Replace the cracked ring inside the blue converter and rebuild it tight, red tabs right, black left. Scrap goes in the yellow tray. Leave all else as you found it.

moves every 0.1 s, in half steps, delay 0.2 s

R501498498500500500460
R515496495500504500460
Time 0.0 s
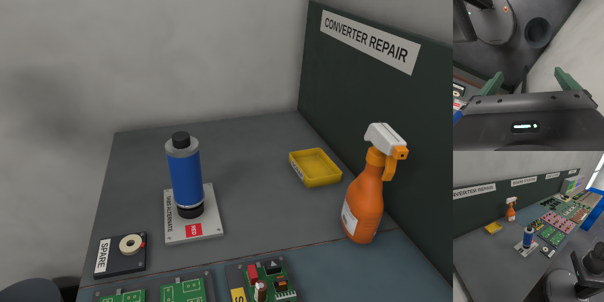C534 R325571386500600500425500566110e362485306

R533494489500510500460
R561488479500520500500
R584484470500528500460
R601482466500536500477
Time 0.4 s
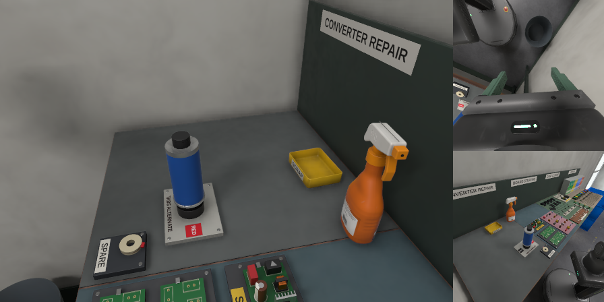C534 R332570384500600500430500572074e366483302

R605482464500540500500
R605480464500542500500
R605480464500542500500
R605482464500544497500
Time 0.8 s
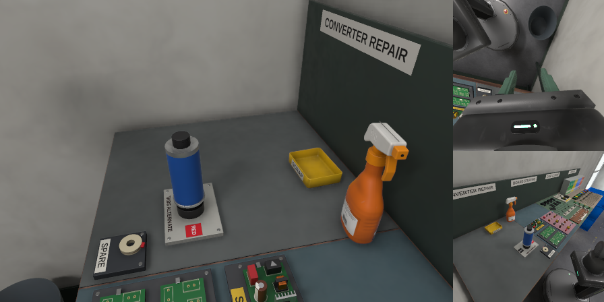C534 R351566378499600500450500587051e373482293

R607482465500546497500
R607480465500548500500
R607480465500548500500
R605480464498548499500
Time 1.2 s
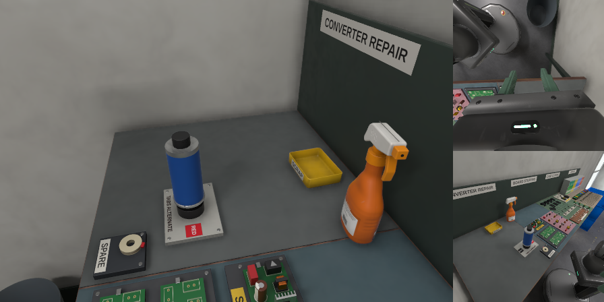C534 R377562369499600500486499599051e377482279

R607480465500548497500
R607480465500548497500
R607482465498548499500
R605482467498550499500
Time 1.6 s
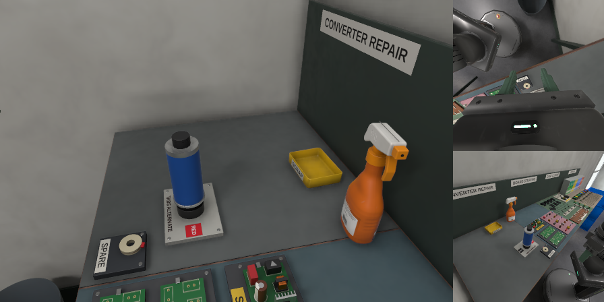C534 R396558362499600501517500599051e376482274

R605480467498548499500
R608480467500546497500
R608482467500546497500
R607482465498544499500
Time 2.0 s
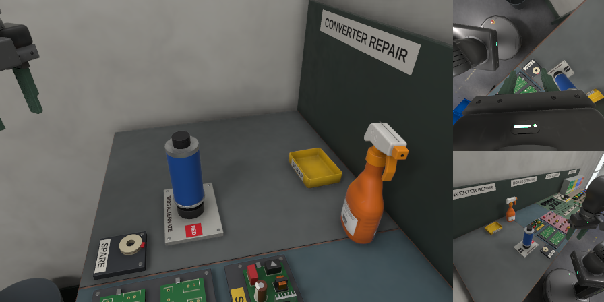C534 R422553354499600501554500584051e372482277

R607480465498542499500
R604490468498540499500
R598506469498536499500
R573524476498530499500
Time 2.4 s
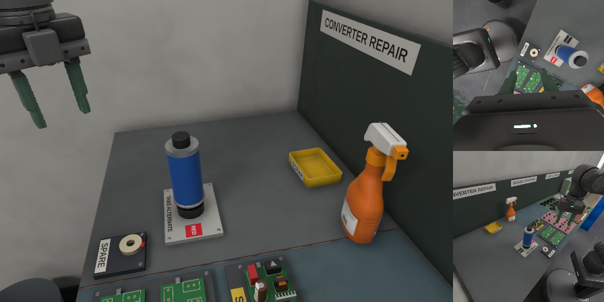C534 R441550347499600500576500565051e374482283

R537536487500520497500
R513530498500512497500
hold
R500502500
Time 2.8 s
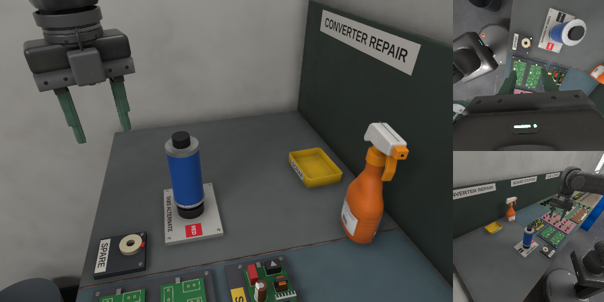C534 R454556343500600500587500549051e380482290

hold
hold
B505503500
B516509500
B529517500
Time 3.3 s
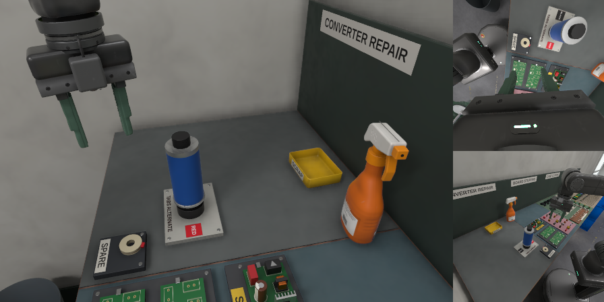C534 R454557343500600500588500548051e380482290

B537521500
B536520500
B525514500
B510506500
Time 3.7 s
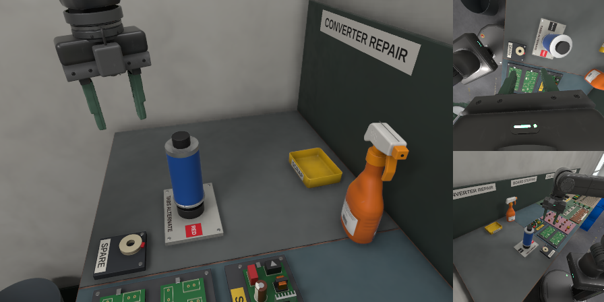C534 R457557358500600500588500548051e383482303

hold
hold
hold
hold
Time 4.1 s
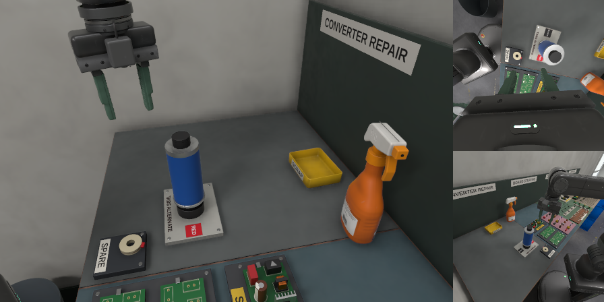C534 R458556362500600500588500548051e384482310

hold
hold
R502500501500504500500
R515504510500518500500
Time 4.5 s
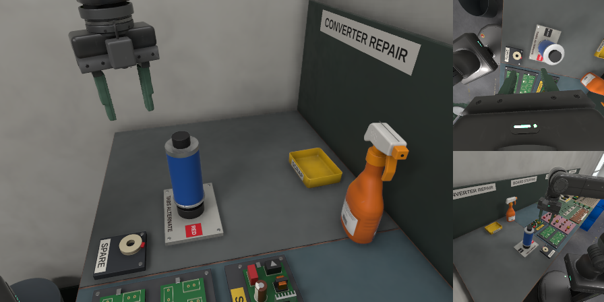C534 R458557363500600500588500548051e384482310

R531508522500538500500
R549514535500566500500
R560520541500588500500
R558534540500598500500
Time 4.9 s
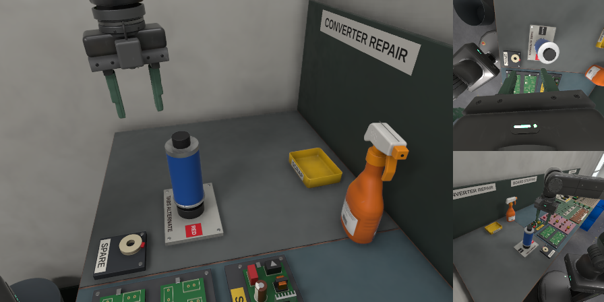C534 R463558366500600500596500529051e387482313

R548548533501594498500
R528548519501572498500
R510540506501546498500
R500522500500522500500
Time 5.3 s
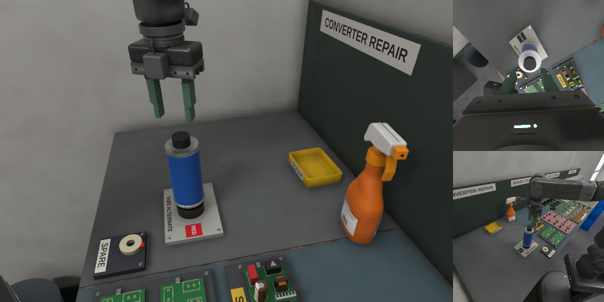C534 R475566374500600500593500462051e399485324

hold
hold
hold
hold
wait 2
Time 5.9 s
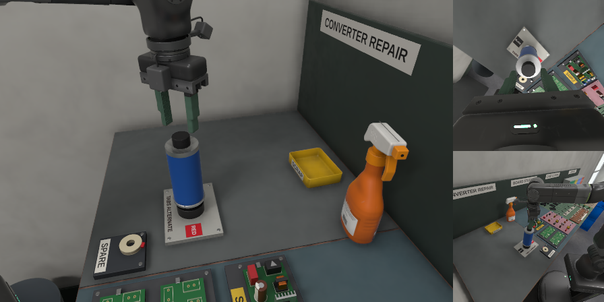C534 R475570374500600500586500449051e401486326

R495498496
hold
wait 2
R498506499
R497514497
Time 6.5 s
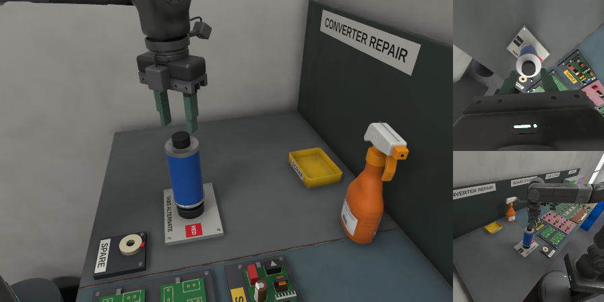C534 R475570374500600500586500449051e401486325

R497520497
R497522497
R497524497
R497524500
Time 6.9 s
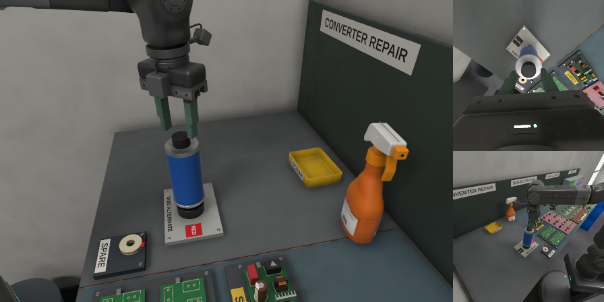C534 R475574374500600500586500449051e401486326

R497514500
R498504499
hold
hold
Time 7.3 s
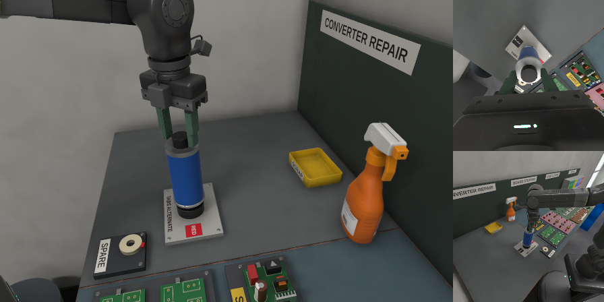C534 R475578374499600500586500449051e402486327

R498498499501500498460
R498498499501500498460
R498498499500500500460
R498500499500500500460
hold
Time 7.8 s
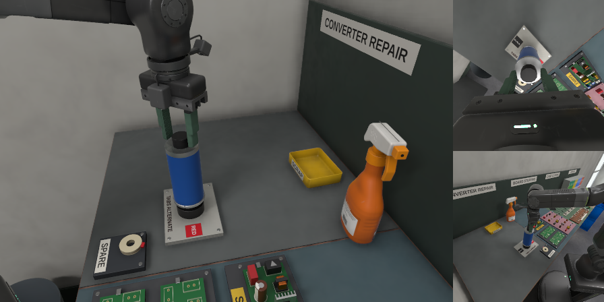C534 R475578374500600500586500449034e402486327

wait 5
R497500500500480500500
R497500500500458500500
R497500500500448500500
R497500500500450500500
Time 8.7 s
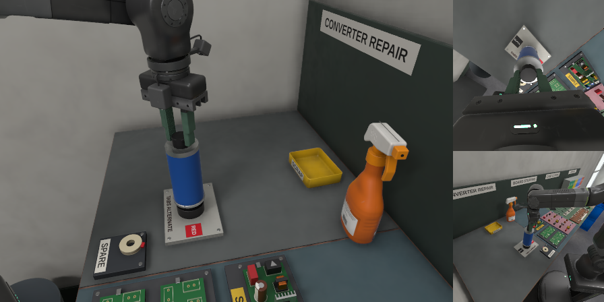C534 R475578374500600500588500453033e402486327

R497500500500468500500
hold
hold
R497500500500454500500
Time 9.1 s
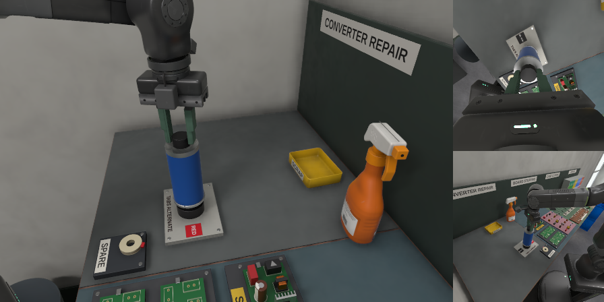C534 R475578374500600500599500484033e402486327

R497500500500408500500
R496500499500390500500
R496500499500390500500
R496500499500390500500
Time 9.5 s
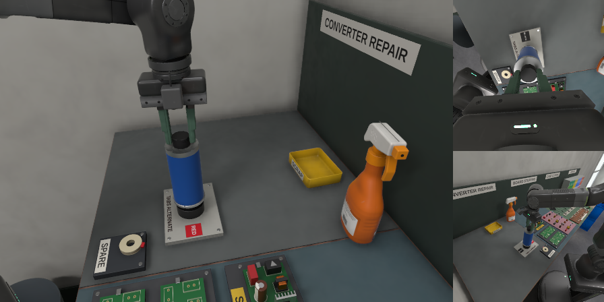C534 R475578374500600500599500517033e402486327

R496500499501388498500
R496500499501388498500
R496500499500388500500
R496500499500388500500
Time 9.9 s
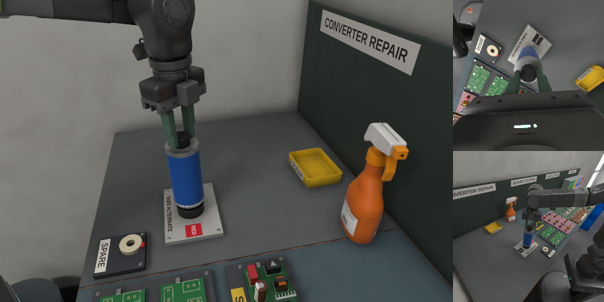C534 R475578374500600500555500584033e402486327

R497500497500388500500
R497500497500390500500
R497500497500390500500
R497500497500388500500
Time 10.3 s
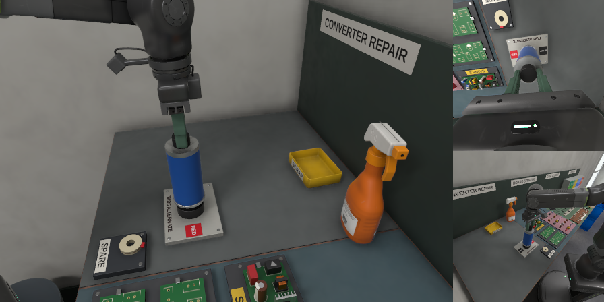C534 R475578374501600500465500594033e402486327

R497500497500388500500
R497500497500388500500
R497500497500388500500
R497500497500390500500
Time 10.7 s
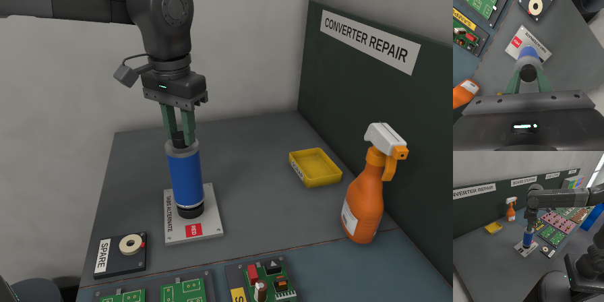C534 R475578374501600500412500548033e402486327

R498500496499390502500
R500500497500390500500
R500500497498390499500
R500500497498388499500
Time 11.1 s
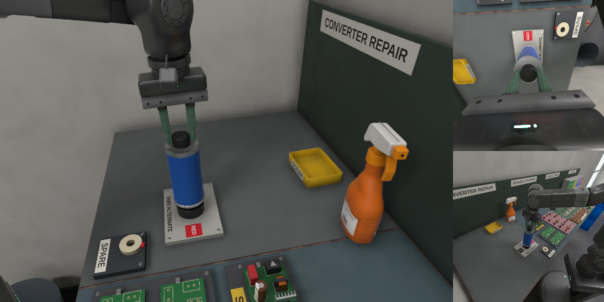C534 R475578374500600501405500467033e402486327

R498500499498388499500
R498500499498390499500
R498500499498390499500
R498500499498390499500
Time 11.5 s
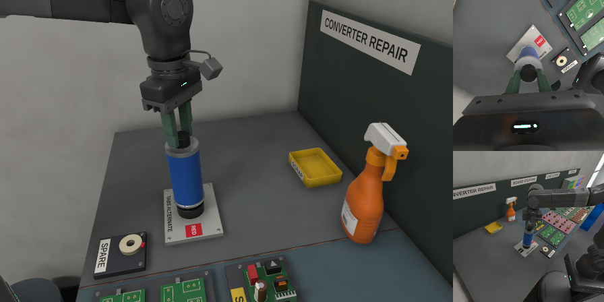C534 R475578374500600501460501408033e402486327

R498500499498396499510
R498500499498434499500
hold
hold
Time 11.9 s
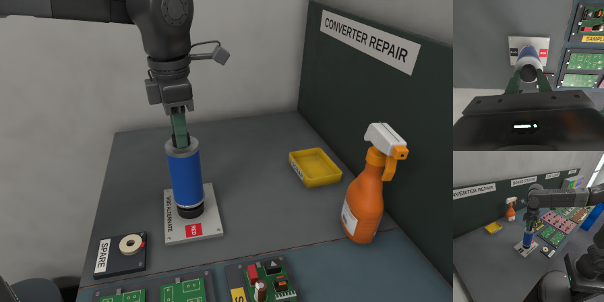C534 R475578374500600500538501408033e402486327

R498498499500508500500
R498498499500546500500
R498498499500586500500
R498500499500606500500
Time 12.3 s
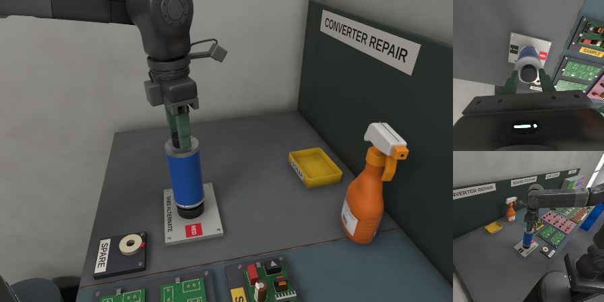C534 R475578374500600500546500411043e402486327

R498498499500610500500
R498498499500610500500
R498498499500610500500
R498500499500610500500
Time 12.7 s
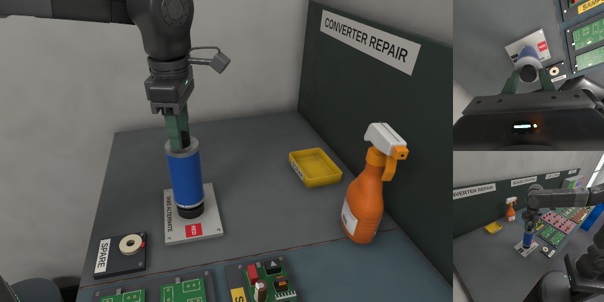C534 R475578374500600500476500403043e402486327

R498500499500610500500
R498498499500610500500
R498498499500610500500
R498498499500610500500
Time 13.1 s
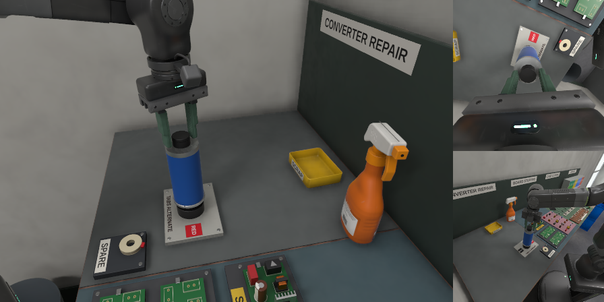C534 R475578374500600500412500452043e402486327

R498500499500610500500
R498500499500610500500
R498500499500610500500
R498498499500610500500
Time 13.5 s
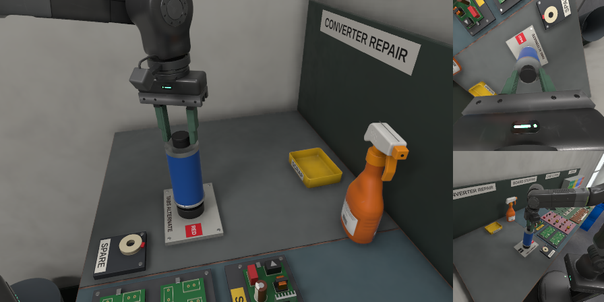C534 R475578374500600500405500531043e402486326

R498498499500608500500
R498498499500608500500
R498500499500610500500
R498500499500610500500
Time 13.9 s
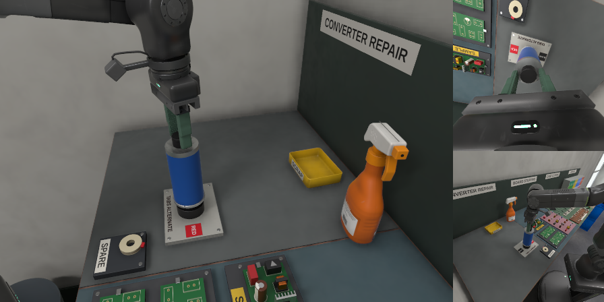C534 R475578374500600500458500591043e402486327

R498498499501610498500
R498498499501610498500
R498498499500610500500
R498500499502610501500
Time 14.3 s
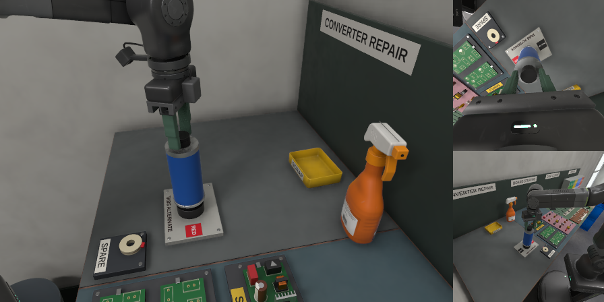C534 R475578374500600500538500593043e402486327

R498500499500610500500
R498498499500610500500
R497498500501610498500
R498498499501610498500
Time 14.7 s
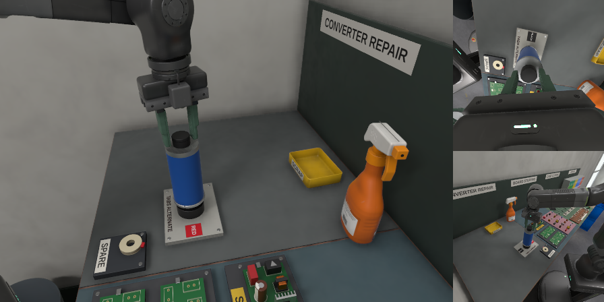C534 R475578374500600499597500526043e402486327

R498498499500602500460
R498500499500564500460
R498500499500524500460
hold
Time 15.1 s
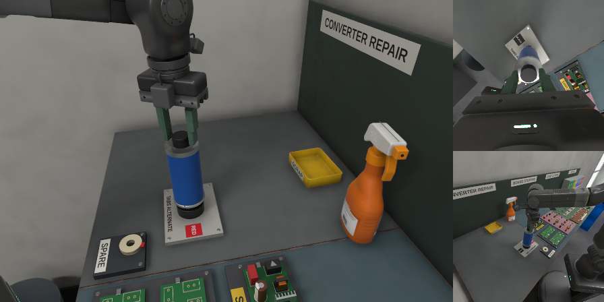C534 R475577374500600500590500457043e402486327

R498498499500500500490
R498498499500500500490
R498498499500500500490
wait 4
R498498499500454500500
R498498499500408500500
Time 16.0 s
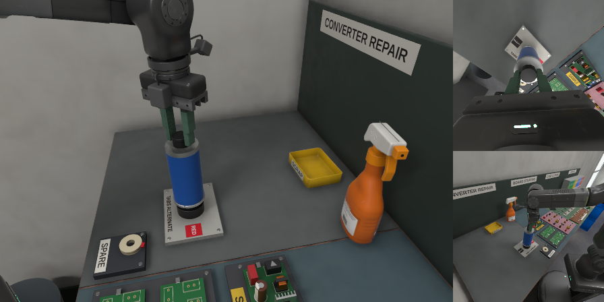C534 R475578374500600500585500448033e402486327

R497498500500390500500
R497498500500390500500
R497498500500390500500
R497498500500390500500
